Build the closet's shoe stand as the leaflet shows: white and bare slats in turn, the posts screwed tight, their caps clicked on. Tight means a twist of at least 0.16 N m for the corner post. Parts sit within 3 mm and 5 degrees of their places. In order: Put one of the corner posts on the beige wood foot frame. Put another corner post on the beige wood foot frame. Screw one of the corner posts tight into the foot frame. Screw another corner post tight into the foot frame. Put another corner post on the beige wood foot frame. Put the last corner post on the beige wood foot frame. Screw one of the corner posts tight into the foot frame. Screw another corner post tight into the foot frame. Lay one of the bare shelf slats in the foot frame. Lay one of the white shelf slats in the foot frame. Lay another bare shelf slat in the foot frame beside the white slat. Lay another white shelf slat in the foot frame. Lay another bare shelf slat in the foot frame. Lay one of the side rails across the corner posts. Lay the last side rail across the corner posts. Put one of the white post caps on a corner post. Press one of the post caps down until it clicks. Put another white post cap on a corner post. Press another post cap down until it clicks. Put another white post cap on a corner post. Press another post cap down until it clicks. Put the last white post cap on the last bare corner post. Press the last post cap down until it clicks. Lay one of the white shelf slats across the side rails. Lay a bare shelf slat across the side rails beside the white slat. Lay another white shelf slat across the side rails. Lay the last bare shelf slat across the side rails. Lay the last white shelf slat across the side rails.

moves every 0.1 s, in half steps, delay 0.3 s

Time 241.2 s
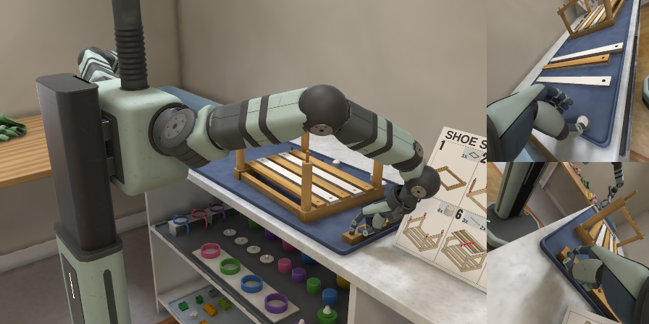C521 R573642503500600500437500578000t528565580i524591602m505533554r492531549e536555467 L418634696501596472400500497038t513486604i518435605m503435605r490435602e379564649

R486500513i500501500 L499498497
R488500514i500502500
R489500512
R492500507
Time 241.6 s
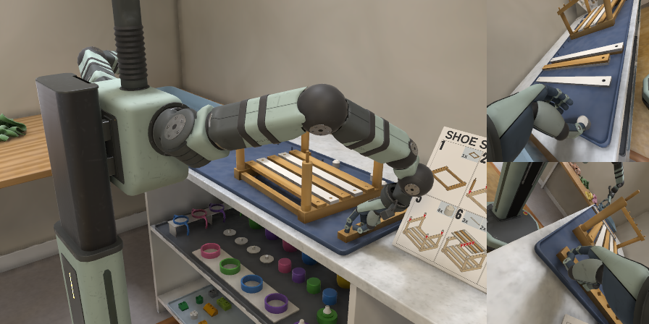C521 R571642506500600500437500578000t528565580i524591602m505533554r492531549e535554466 L418634696501596472400500497038t513486604i518435605m503435605r490435602e379564649

Ri500502499
R498486499
R500468500
R509462521500506500500i501500500
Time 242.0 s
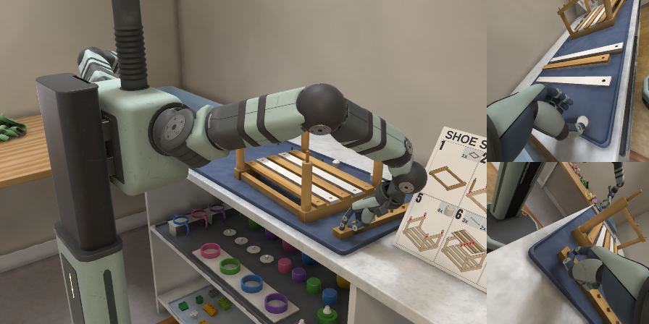C521 R569642508500600500437500578000t528565580i524591603m505533554r492531549e535554466 L418634696501596472400500497038t513486604i518435605m503435605r490435602e379564649

R517468551500512500500i500499500
R525480570497518501500
R528492576497520501500
R523498564499516502500
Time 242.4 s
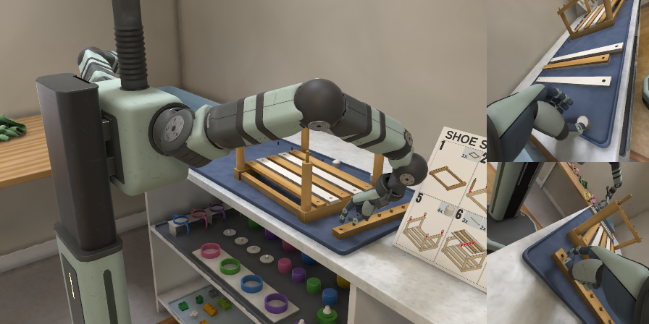C521 R571636514500600500441500580000t528565580i524593602m505533554r492531549e535552467 L418634696501596472400500497038t513486604i518435605m503435605r490435602e378564649

R514498543502512501500
R506496522
R501498505
hold
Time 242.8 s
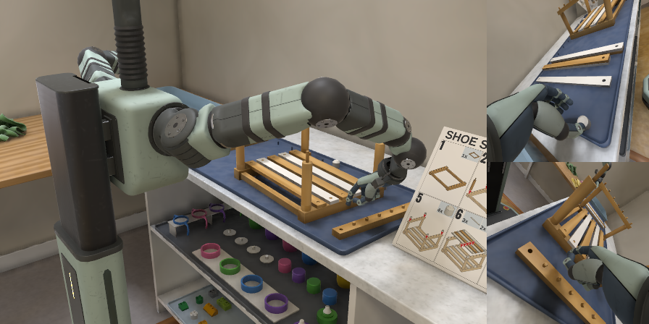C521 R576635527499600498450501587000t528565580i524592602m505533554r492531549e538554474 L418635696501596472400500497038t513486604i518435605m503435605r490435602e379564649

R499500497
hold
Rt499498503m500500501
Rt498484515i498499501m500497512r500498507
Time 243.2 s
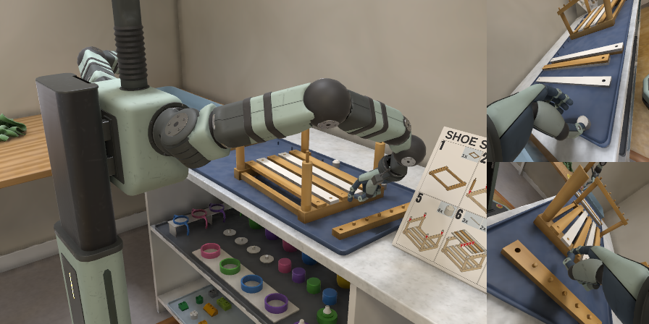C521 R576635529499600499451500587000t528565580i524592602m505533554r492531549e539554474 L418635696501596472400500497038t513486604i518435605m503435605r490435602e378564649

Rt493455527i495498502m499514539r499500527
Rt489434521i494496503m499538548r498530550
Rt489447510i496497502m499555535r498555544
Rt491463497m499543513r499552523
Rm500523501r499530503
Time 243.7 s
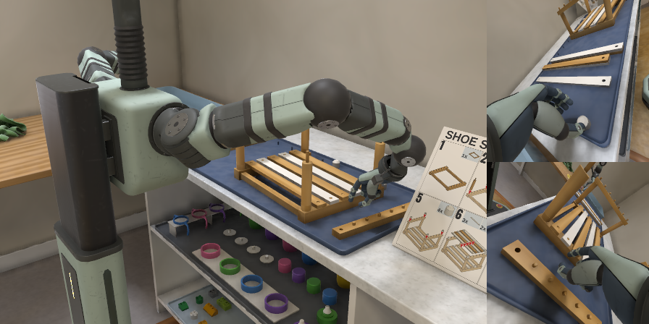C521 R576635529499600499451500587045t520515607i519590604m504555600r491542592e539554474 L418634696501596472400500497038t513486604i518435605m503435605r490435602e378564649

Rm500509499r500513498
Rr500508499
hold
hold
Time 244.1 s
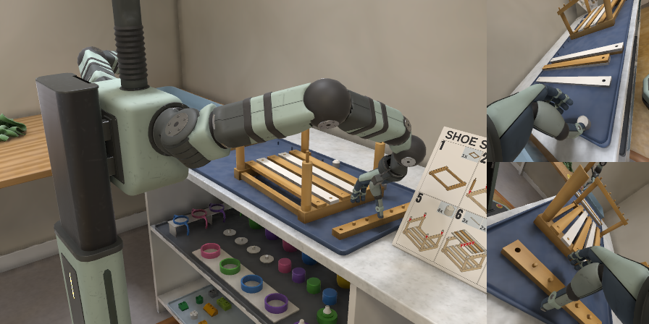C521 R576635529499600499451500587080t513490603i518589604m503589605r490586603e539554474 L418634696501596472400500497038t513486604i518435605m503435605r490435602e379564649

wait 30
Rt500507501i500495501m500498500r500498500
Rt500511501i500492501m500494500r500494500
Rt499513501i500490501m500491500r500491500
Rt499511500i500490500m500490500r500490500
Rt500511500i500490500m500490500r500490500
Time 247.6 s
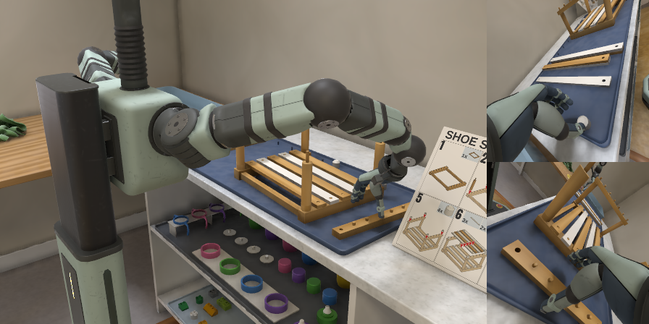C521 R576635529499600499451500587077t513495604i518584605m503587605r490587602e539554474 L418635696501596472400500497038t513486604i518435605m503435605r490435602e378564649

Rt500506500i500489500m500489500r500490500
Rt500506500i500496500m500489500r500490500
Ri500496500m500495500r500495500
Rt500501500i500499500m500501500r500496500
